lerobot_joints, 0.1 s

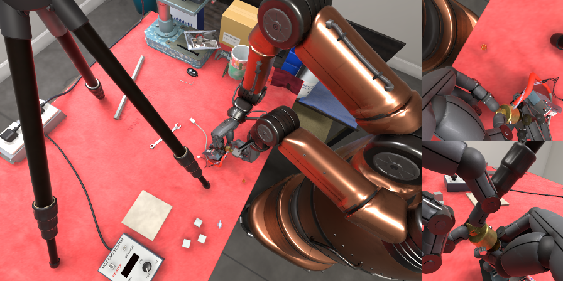R joints 104 46 -3 115 -99 -69 49, 107 -485 819, 57 42 -71, 71 -69 16, 0, tips 13 42 101, 19 36 103, 4 31 98, -8 37 47. L joints -55 107 67 58 92 -71 20, 93 -464 860, -7 -73 -68, -7 -68 73, 1, tips 15 -28 91, 16 -45 92, 6 -38 53, -8 -36 47. Torso joints 131. Camera 358 -435 1466, -38 -15 -91, -49 87 6
{"right_j1.pos": 104.3, "right_j2.pos": 45.7, "right_j3.pos": -2.7, "right_j4.pos": 115.3, "right_j5.pos": -98.5, "right_j6.pos": -69.2, "right_j7.pos": 49.3, "right_grip.pos": 0, "right_thumb_x.pos": 12.8, "right_thumb_y.pos": 41.8, "right_thumb_z.pos": 100.9, "right_index_x.pos": 19.1, "right_index_y.pos": 35.8, "right_index_z.pos": 103.1, "right_middle_x.pos": 3.9, "right_middle_y.pos": 30.5, "right_middle_z.pos": 97.8, "right_ring_x.pos": -8.3, "right_ring_y.pos": 36.8, "right_ring_z.pos": 47.0, "left_j1.pos": -55.3, "left_j2.pos": 106.8, "left_j3.pos": 67.3, "left_j4.pos": 58.3, "left_j5.pos": 92.2, "left_j6.pos": -70.8, "left_j7.pos": 19.8, "left_grip.pos": 1, "left_thumb_x.pos": 14.8, "left_thumb_y.pos": -27.6, "left_thumb_z.pos": 91.1, "left_index_x.pos": 15.6, "left_index_y.pos": -45.2, "left_index_z.pos": 91.8, "left_middle_x.pos": 5.6, "left_middle_y.pos": -37.7, "left_middle_z.pos": 53.3, "left_ring_x.pos": -8.5, "left_ring_y.pos": -35.8, "left_ring_z.pos": 47.5, "t1.pos": 131.3}

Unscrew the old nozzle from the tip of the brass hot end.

{"right_j1.pos": 104.3, "right_j2.pos": 46.7, "right_j3.pos": -2.7, "right_j4.pos": 114.8, "right_j5.pos": -98.3, "right_j6.pos": -69.0, "right_j7.pos": 48.8, "right_grip.pos": 0, "right_thumb_x.pos": 25.6, "right_thumb_y.pos": 68.5, "right_thumb_z.pos": 82.0, "right_index_x.pos": 9.5, "right_index_y.pos": 13.7, "right_index_z.pos": 86.9, "right_middle_x.pos": 3.0, "right_middle_y.pos": 22.9, "right_middle_z.pos": 91.0, "right_ring_x.pos": -8.2, "right_ring_y.pos": 36.2, "right_ring_z.pos": 47.1, "left_j1.pos": -53.2, "left_j2.pos": 108.9, "left_j3.pos": 70.0, "left_j4.pos": 53.6, "left_j5.pos": 101.3, "left_j6.pos": -68.5, "left_j7.pos": 24.8, "left_grip.pos": 0, "left_thumb_x.pos": 16.3, "left_thumb_y.pos": -40.1, "left_thumb_z.pos": 84.6, "left_index_x.pos": 18.2, "left_index_y.pos": -34.2, "left_index_z.pos": 85.3, "left_middle_x.pos": 5.6, "left_middle_y.pos": -37.7, "left_middle_z.pos": 53.2, "left_ring_x.pos": -8.5, "left_ring_y.pos": -35.8, "left_ring_z.pos": 47.4, "t1.pos": 136.5}
